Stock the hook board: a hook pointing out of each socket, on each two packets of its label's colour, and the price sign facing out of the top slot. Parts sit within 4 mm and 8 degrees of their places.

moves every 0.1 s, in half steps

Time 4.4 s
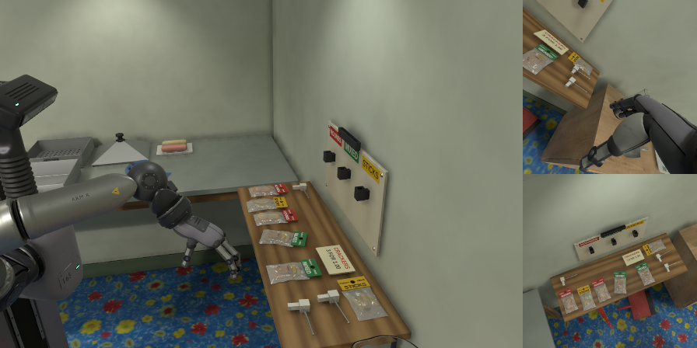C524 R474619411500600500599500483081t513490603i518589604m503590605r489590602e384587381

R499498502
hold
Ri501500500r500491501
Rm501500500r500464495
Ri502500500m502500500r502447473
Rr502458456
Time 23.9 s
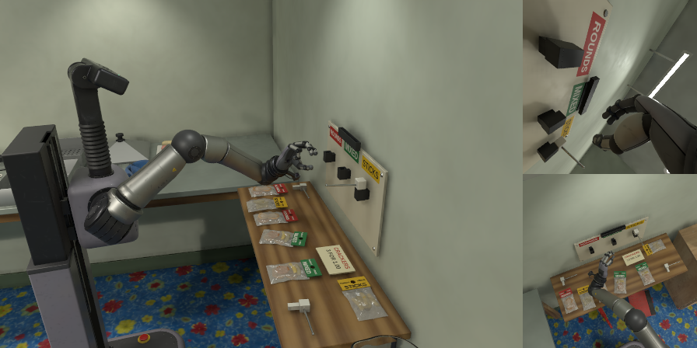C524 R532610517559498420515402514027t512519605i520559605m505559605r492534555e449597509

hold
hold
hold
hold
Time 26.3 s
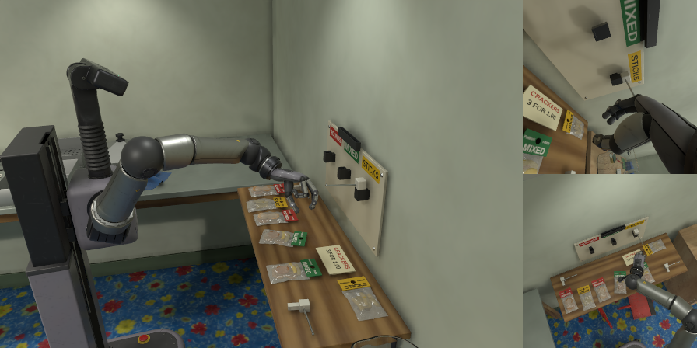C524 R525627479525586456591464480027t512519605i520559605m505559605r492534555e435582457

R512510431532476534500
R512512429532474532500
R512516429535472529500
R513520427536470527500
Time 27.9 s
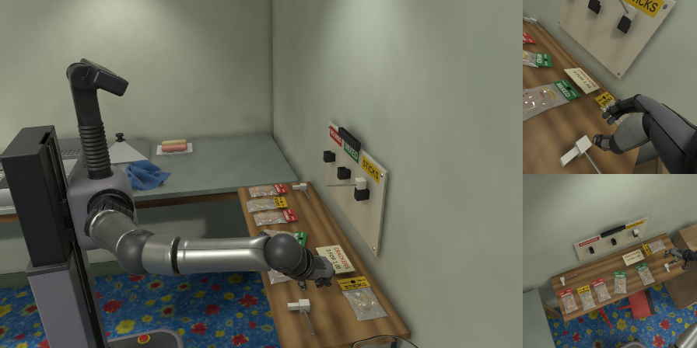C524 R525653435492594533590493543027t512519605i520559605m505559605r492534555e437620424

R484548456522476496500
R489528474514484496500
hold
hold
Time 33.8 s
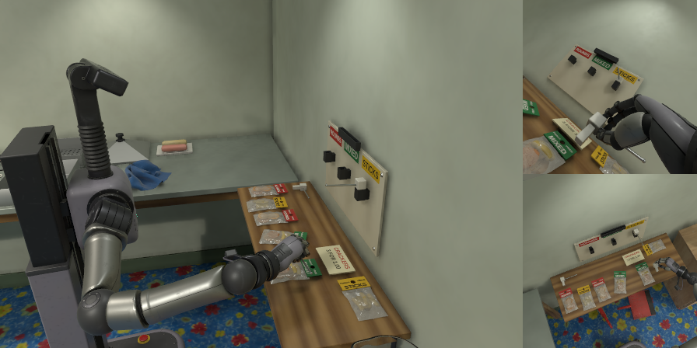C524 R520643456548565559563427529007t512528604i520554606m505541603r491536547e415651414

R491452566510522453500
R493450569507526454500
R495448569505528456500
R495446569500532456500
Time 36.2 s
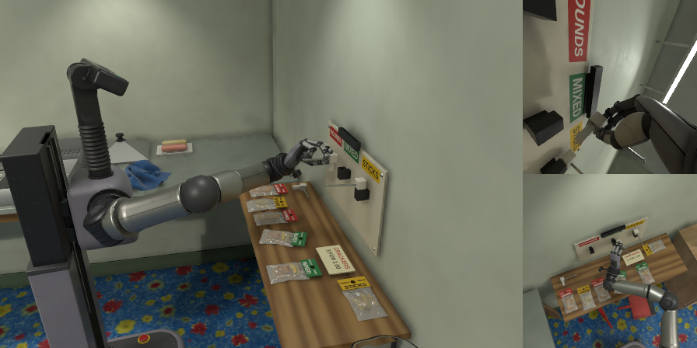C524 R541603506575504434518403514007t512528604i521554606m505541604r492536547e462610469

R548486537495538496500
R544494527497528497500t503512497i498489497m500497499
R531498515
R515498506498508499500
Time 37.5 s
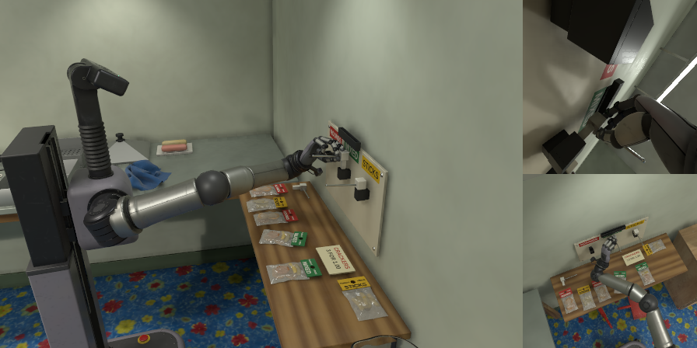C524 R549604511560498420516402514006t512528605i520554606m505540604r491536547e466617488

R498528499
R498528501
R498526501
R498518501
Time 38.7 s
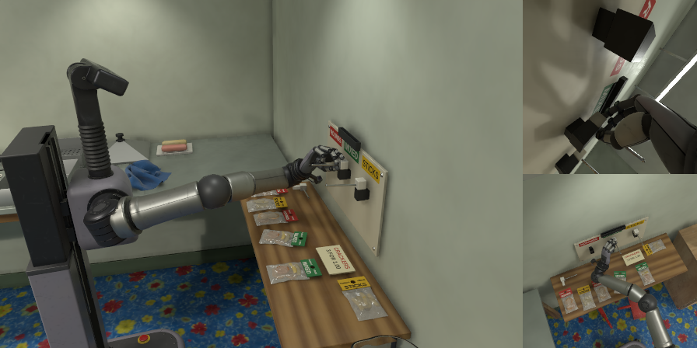C524 R549611511560498420516402514009t512527605i521556606m505541604r491536547e466620489

Rt500495500i500504500m500504500
Rt501490500i500507500m500515501r500499504
R498498499t501490499i500502499m500515501
Rt501495500i500499499r500499505
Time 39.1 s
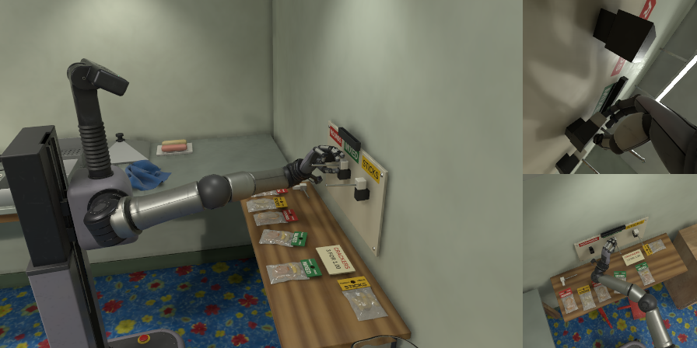C524 R549611511560498420516402514026t512519605i520561606m505554605r492535550e466620489

Rt501500500r500499504
Rt500503500r500499504
Rm500501500
hold
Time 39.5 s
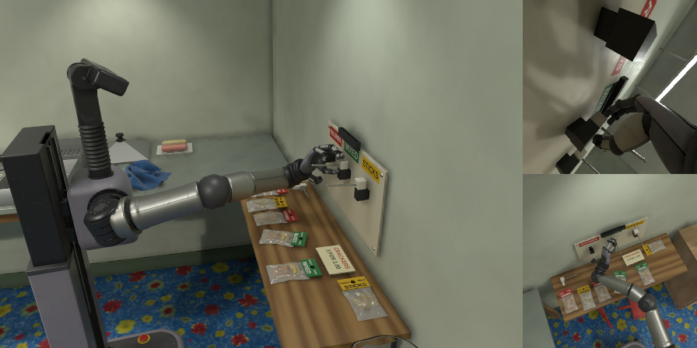C524 R549611510560498420516402514027t512520604i520559605m505559605r492534555e466620489

hold
hold
hold
hold
R496496501
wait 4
R484498520t500491500i500509500m500509500e500502506
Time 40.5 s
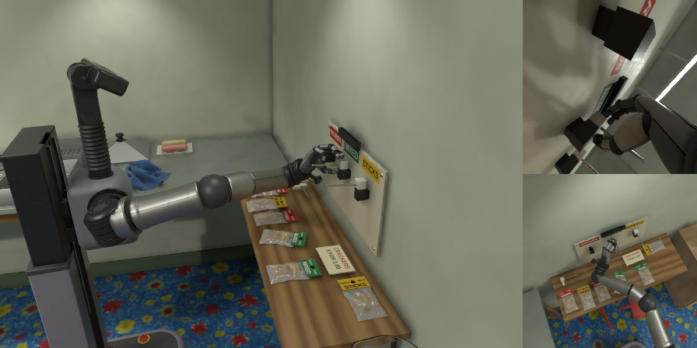C524 R549610510560498420516402514027t512520604i520559605m505559605r492534555e466620488

R470500539500498500500t500483500i500517500m500517500e499500510
R456506552498490506500t501477500i500523500m500523500e497490495
R451514548496480513500t501482500m500517500
R452520530494472521500
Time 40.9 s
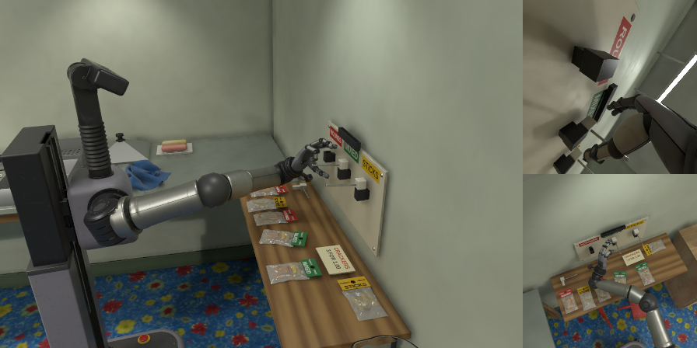C524 R543612518564500424519403516074t513496605i520583606m505583605r492534555e466618488

R456524514492466527500
R462526503494462529500t500499500
R463526498494460529500
R462528493493460531500
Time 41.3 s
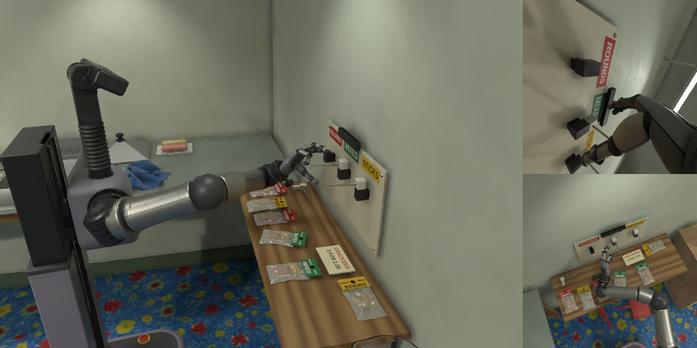C524 R538617519578508438529408525078t513494605i520584605m505584605r492534555e465613476

R461530491495460532500
R460530486496462534500
R459530484498462535500
R460532480500464535500e467502407
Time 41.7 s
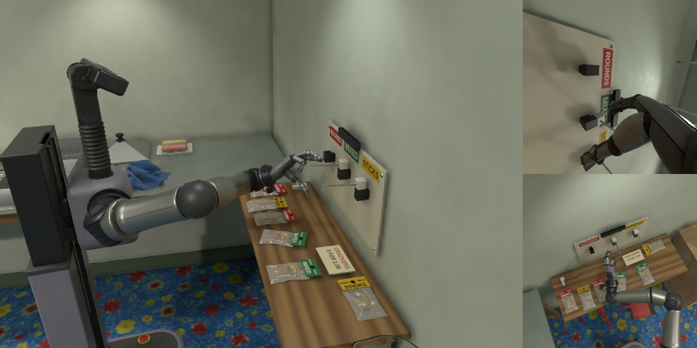C524 R532622517587522455539415534077t513494605i520584605m505584605r492534555e461611461

R459532478502466536500e463508406
R460534472503468538500
R463534469507470540500
R467536463511474543500
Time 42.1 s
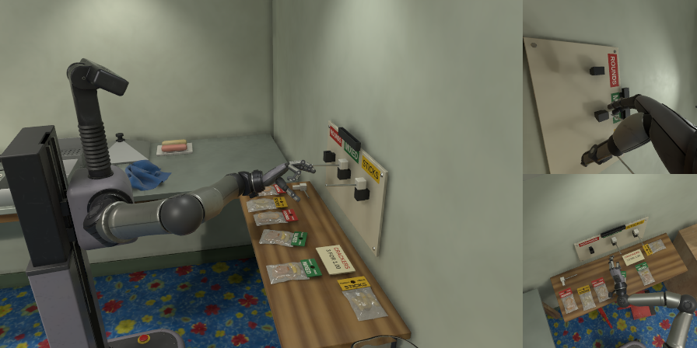C524 R527628513586541471550423540077t513494605i520584605m505584605r492534555e455612447

R472538461512478543500
R479538458514484546500
R487538459516488546500
R498540458518494547500
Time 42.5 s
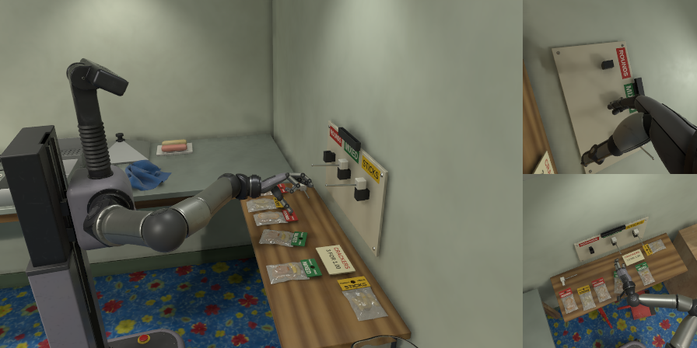C524 R523635506576563482564434540077t513494605i520584605m505584605r492534555e447615436

R505540460520498547500
R516540461520502547500
R523538465520502547500
R530540467520504547500
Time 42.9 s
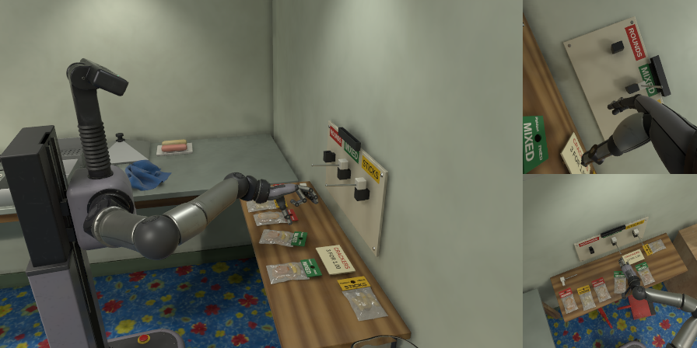C524 R525642500557581489579449534077t513494605i520584605m505584605r492534555e444617431

R536540471520506547500
R541540472520508547500
R547540476520508547500e523502521
R552540480518508547500e529500529
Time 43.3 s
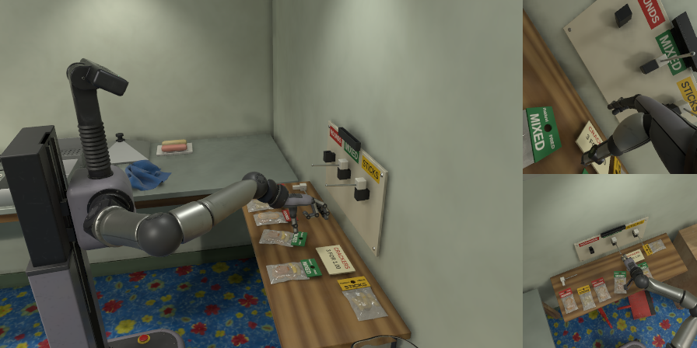C524 R531649496534594496591468526077t513494605i520584605m505584605r492534555e445616433

R556542481518506547500
R557542483518506545500
R556538487517506542500
R549532489515506535500
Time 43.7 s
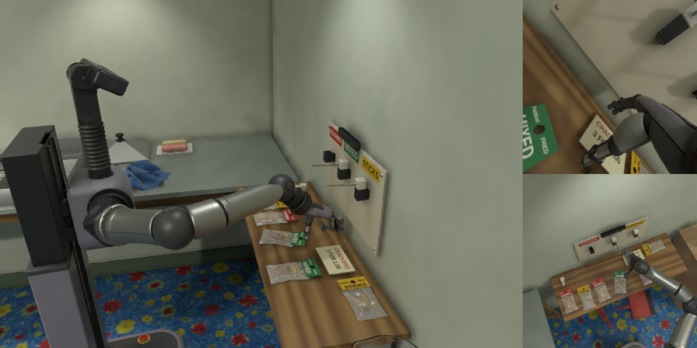C524 R539655494513599504597487521077t513494605i520584605m505584605r492534555e451616440

R539526495513504529500
R524516497
hold
hold
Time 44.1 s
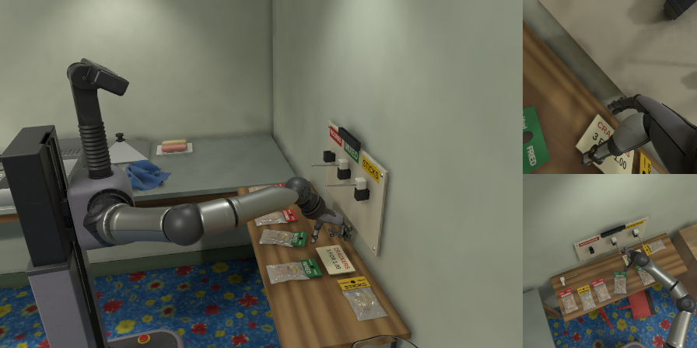C524 R543659493500600509598498519077t513494605i520584605m505584605r492534555e456618445

R499498502
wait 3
Ri499501500r500500501
Rt500498499i499503499m499502500r500498511
Rt500497499i498504499m499504500r499509533
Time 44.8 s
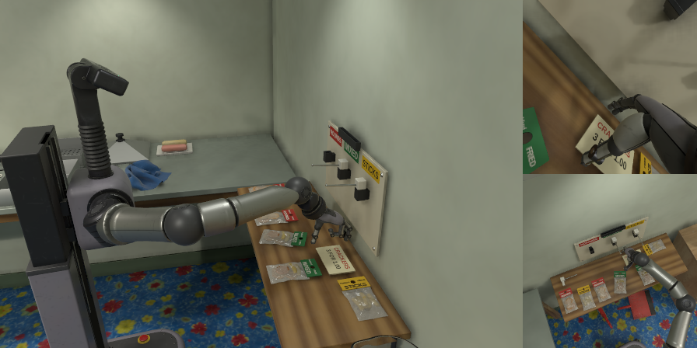C524 R544659493500600509598498519078t513494605i520585605m505584605r492533556e456618446

Rt500496499i498504499m498505500r498539545
Rr498554533
Rr499546512
Rr500520500
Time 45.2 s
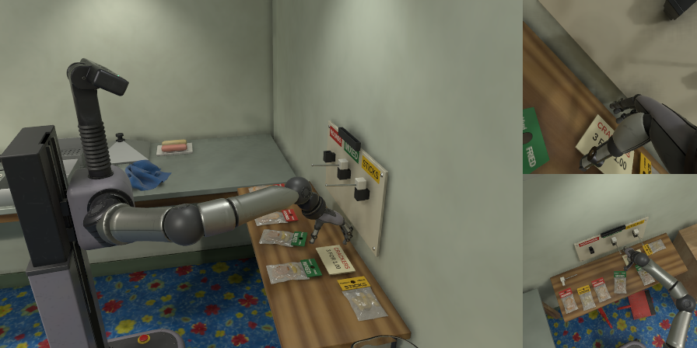C524 R544659493500600509598498519081t513490603i518589604m503589605r489581604e456618446

Rr500509498
R498500501t500503501i500496501m500496500r500499499
R498514501t500504501i500495501m500495500
R497528503t500504501
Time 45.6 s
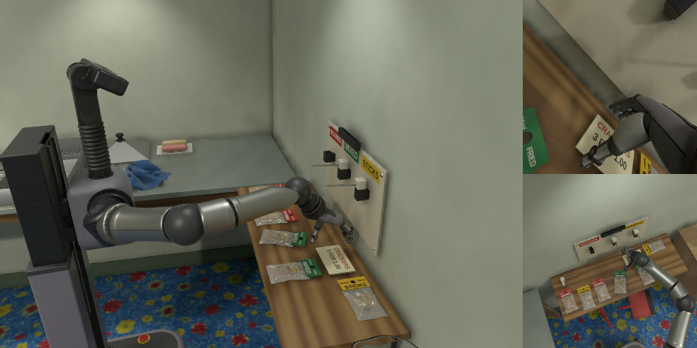C524 R544659493500600509598498519081t513492604i518585605m503586605r490586602e456618445

R497536503t500505501i500496501
R497536503t500501500i500500501
R497532503
R499528504
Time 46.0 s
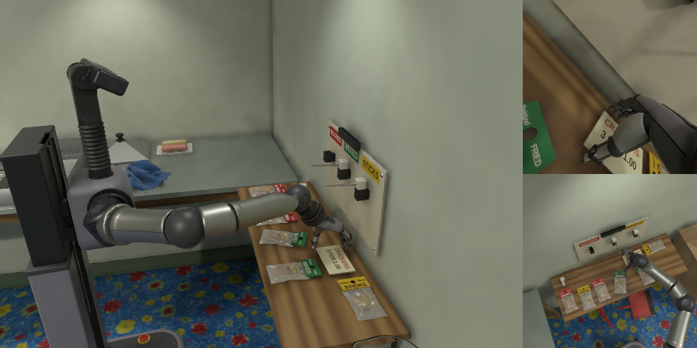C524 R543665493500600509598498519077t513495605i518584606m503585605r490585602e456619445

R499520504
hold
hold
Rt500505500i500498500m500496500r500495500
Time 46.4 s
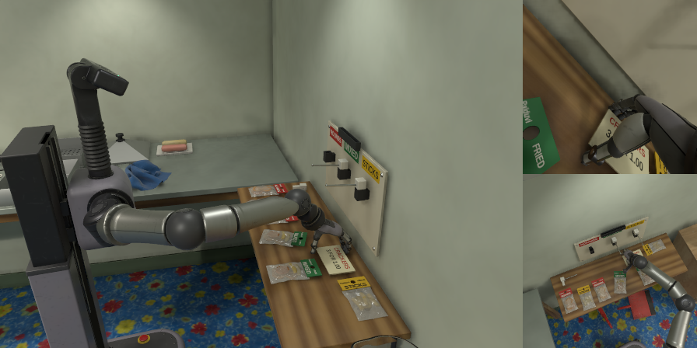C524 R543668494500600509598498519077t513495604i518584606m503584605r490585602e457620445

Ri500491500m500495500
Rt500505500m500495500r500494500
Rt499505500i500498499m500495500r500495500
Rt499500500i500505499m500495500
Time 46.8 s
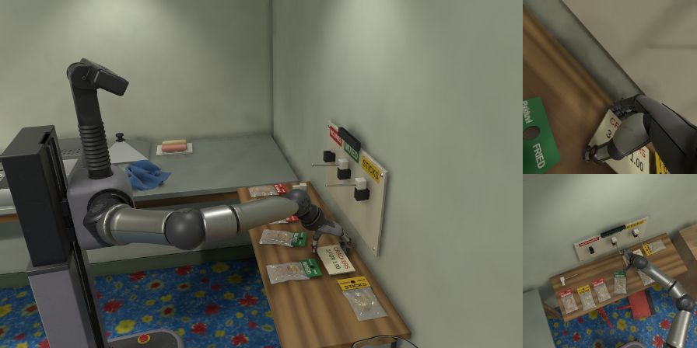C524 R543668494501600509598498519068t513499604i518578605m503580605r490578602e457620445

Rt500504500i500499500m500499500r500499500
Rt500508501i500495501m500499501r500498500
Rt500513501i500492501m500498501
Rt500513501
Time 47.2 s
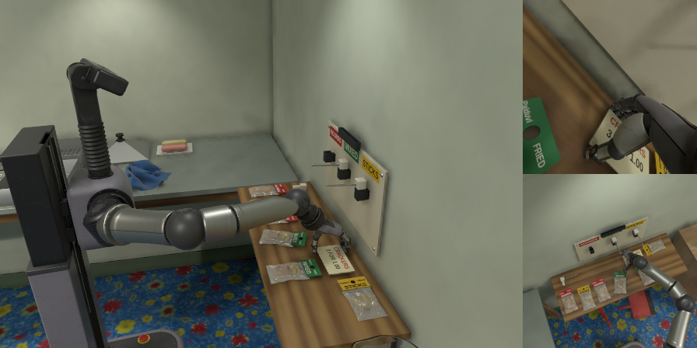C524 R543668494501600509598498519066t513500605i518578606m503579605r489579602e457620445

Ri500493501m500496500r500497501
Ri500493500
hold
Rr500498500
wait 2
R492476500
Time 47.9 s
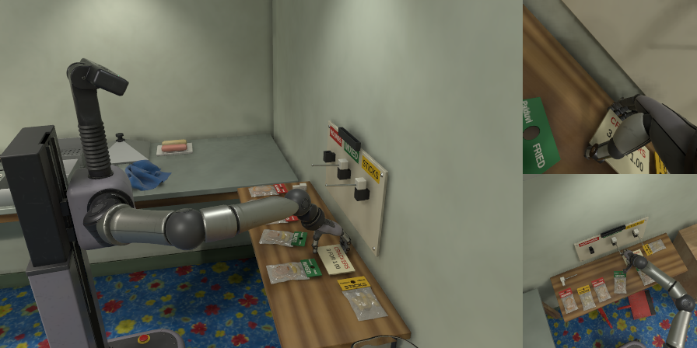C524 R543668494501600509598498519065t513501605i518578605m503578605r489579602e457620445

R480450503501500496500
R459422511504502485500
R438408521508504471500
R422404532509504461500
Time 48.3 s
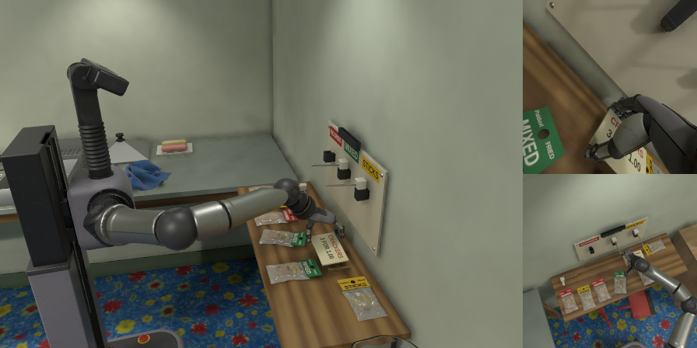C524 R538657495509599511598489518065t513501605i518578605m503578605r489579602e453617441

R414404538511506453500
R412402545512508451500
R415400550513508450500
R420396554513508450500
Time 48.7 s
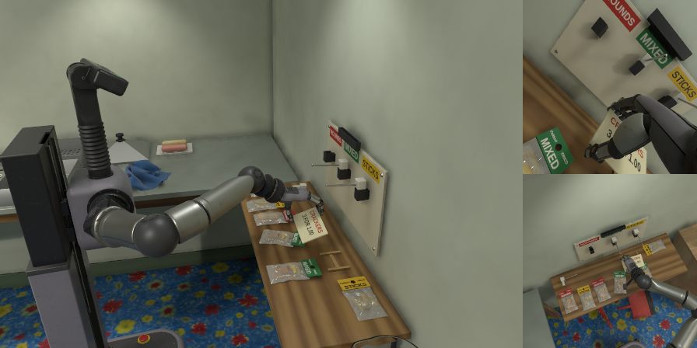C524 R525642502535592516592463512065t513501605i518578605m503578605r489579602e444616432

R428392554513510450500
R438388557513512450500e495484503
R450384558513512450500
R466382561511512449500
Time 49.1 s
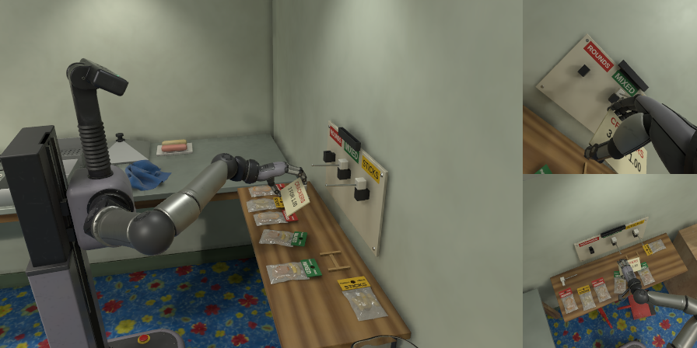C524 R518626509557580519581442505065t513501605i518578605m503578605r489579602e442613431

R481380559511512449500
R500380558511510449500
R517380555513510448500t499512500m500498500r501497500
R540384549513506448500
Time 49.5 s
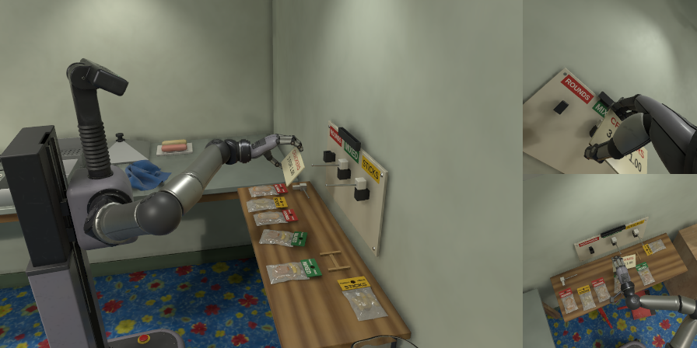C524 R518605519579558519559420495064t513501605i518578605m503578605r489579602e445606438

R556388545511504447500
R572396538511502447500e538492557
R585402531511500447500
R595412525511498447500
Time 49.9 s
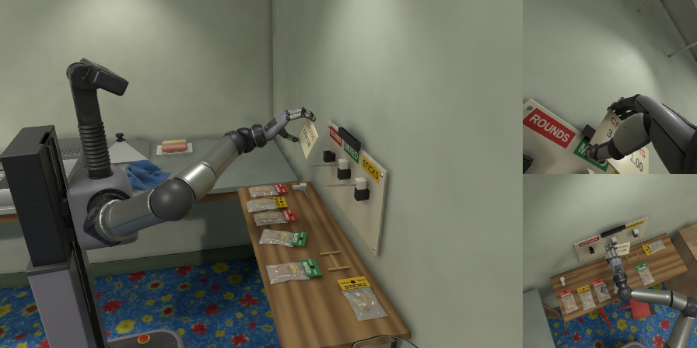C524 R530588524592532521535407489064t513501604i518578605m503578605r490578602e450603447

R601418519511496447500
R600428514508494450500
R595440511506494456500
R581462509504494466500
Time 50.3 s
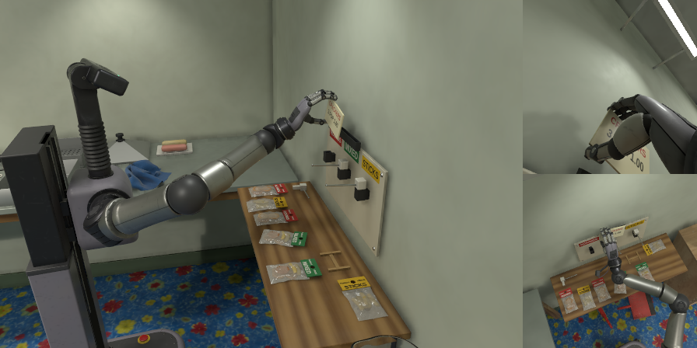C524 R546576527597506525510402484064t513501604i518578605m503578605r490578602e457605457

R564480508503496476500
R541494508
hold
R505498504
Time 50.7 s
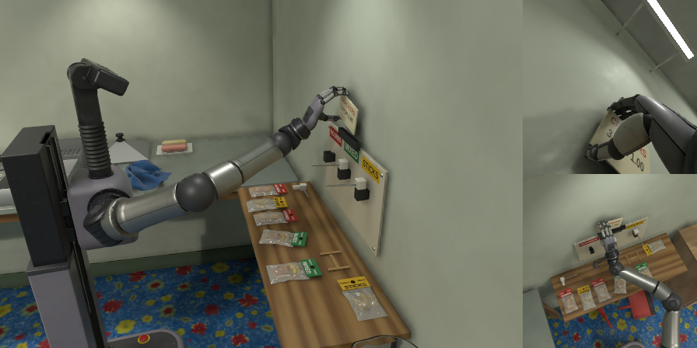C524 R553574528597499526503401483064t513501604i518578605m503577605r490578602e460608464

hold
hold
R498508501
R499516502501500498500
R499524502
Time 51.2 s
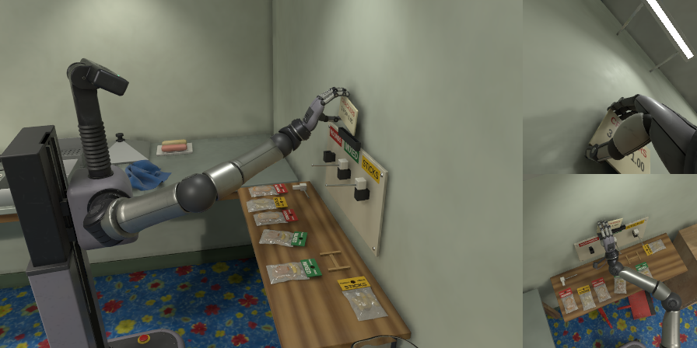C524 R553575528597498526503401483064t513501604i518578605m503577605r490578602e461608464

R499526502
R498526501
R498526501
R498518501
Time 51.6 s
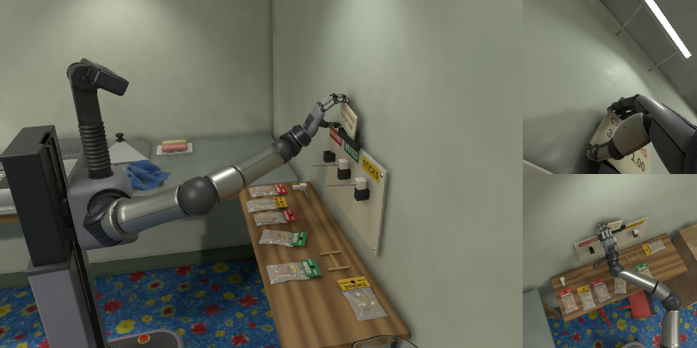C524 R553580528597498526502401483064t513501604i518578605m503577605r490578602e461610464

R498510501
Rt500512501i499492501
hold
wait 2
Rt500509501i500494501m500499500r500498500
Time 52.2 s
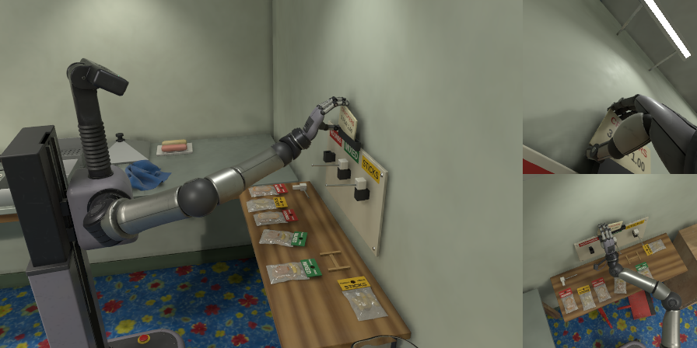C524 R553581528597498526502401483064t513501605i517578605m503577605r490578602e461610463

Rt500503500i500498500r500499500
Rt500499500i500501500m500501500r500501500
Rt500498500i500502500m500502500r500502500
Rt500497500i500503500m500504500r500504500
Rt500496500i500504500m500505500r500505500
Rt500496500i500504500m500506500r500505500
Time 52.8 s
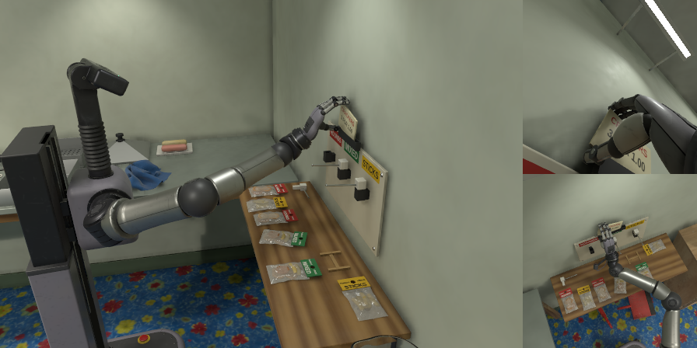C524 R553581528597498526502401483075t512496605i517583605m503582606r490583602e461610463

Ri500503500
R496498505t500499500
R493496517e504504507
R489494530e502502513
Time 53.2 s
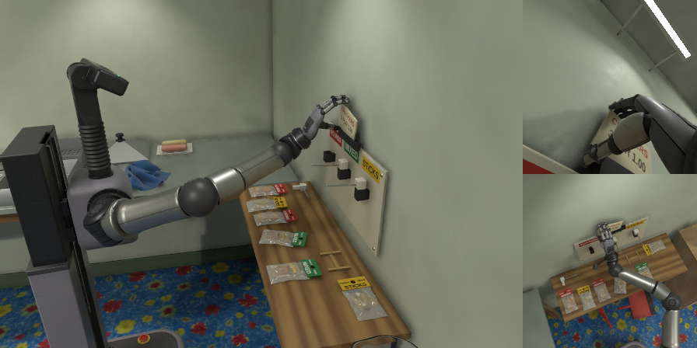C524 R553581529597498526502401483079t512494605i517585605m503585605r490585602e461610464

R487482532e503498518
R488472526
R493466508
R497468495
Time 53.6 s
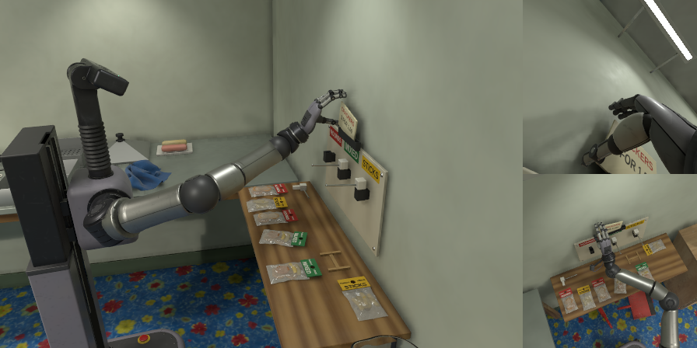C524 R552578532597498526502401483079t512494605i517585605m503585605r490585602e462610466

R501478484
R501488475
R502496471
R501498473
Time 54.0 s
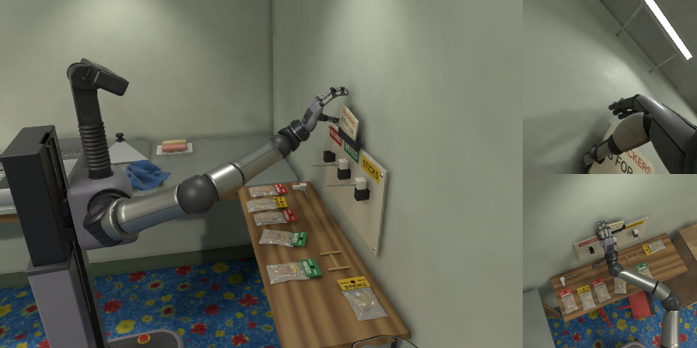C524 R552576528597498526502401483079t512494605i517585605m503585605r490585602e461609464

R502500478
R503502484
R501504488
R501504490
